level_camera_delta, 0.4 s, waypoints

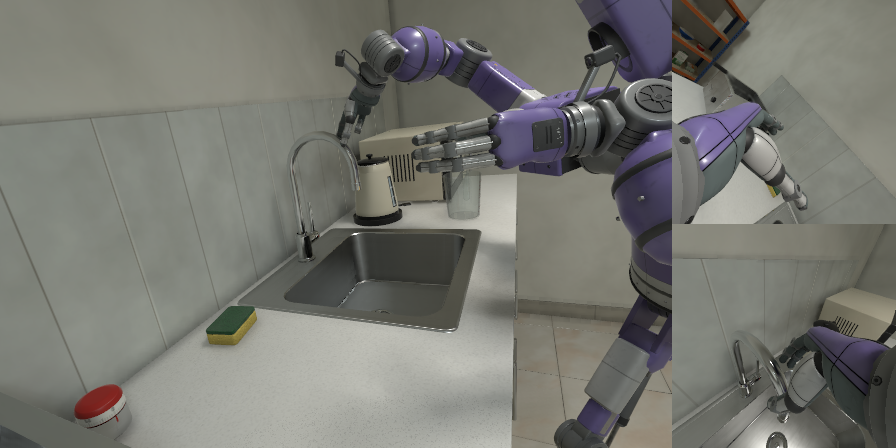R 8 71 925, -44 90 -2, -4 0 100, 56, tips 15 12 124, 24 82 125, 7 82 125, -10 41 65. L 140 59 506, -73 9 67, 68 5 73, 96, tips 15 12 123, 21 -106 124, 4 -106 125, -13 -107 122. Camera 573, -4 29 96, 99 14 0

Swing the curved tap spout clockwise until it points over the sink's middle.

R527441498500500500527t500486500i500514500m500514500r500500500 L500500500
